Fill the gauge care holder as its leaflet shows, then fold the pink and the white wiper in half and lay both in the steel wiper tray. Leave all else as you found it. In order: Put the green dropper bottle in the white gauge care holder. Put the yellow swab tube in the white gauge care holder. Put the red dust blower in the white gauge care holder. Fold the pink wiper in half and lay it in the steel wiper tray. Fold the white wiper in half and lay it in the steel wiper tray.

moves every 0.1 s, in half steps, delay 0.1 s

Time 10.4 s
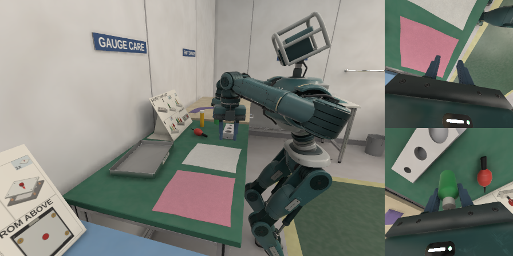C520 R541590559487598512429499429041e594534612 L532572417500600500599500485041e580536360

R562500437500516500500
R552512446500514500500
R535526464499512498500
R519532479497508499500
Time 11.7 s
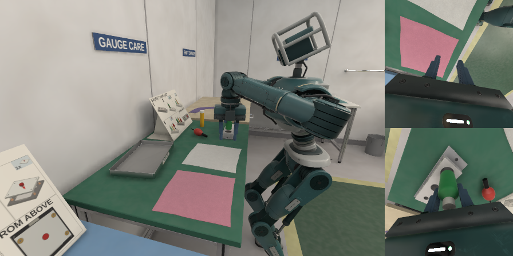C520 R556595543489598514419499441041e586533607 L532572417500600500599500485041e580536360

R500512500
R499512498
R500510500
R500510500
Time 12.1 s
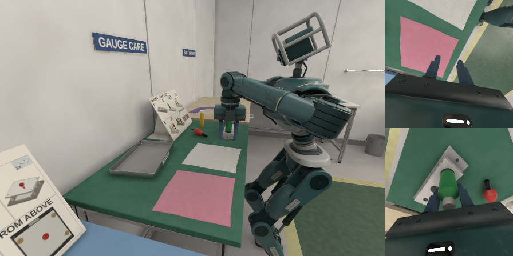C520 R556597543489598515419500441041e585534606 L532572417500600500599500485041e580536360

R500512500
R500512500
R500510500
R500510500
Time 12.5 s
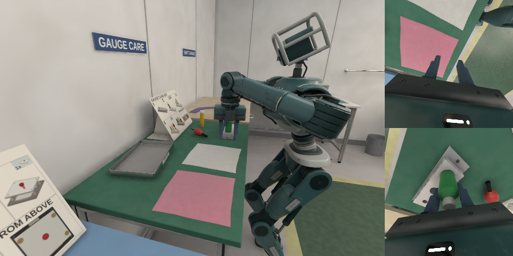C520 R556600544489598515419500441041e584535606 L532572417500600500599500485041e580536360

R500512500
R500512500
R500512500
R500510500e497500497
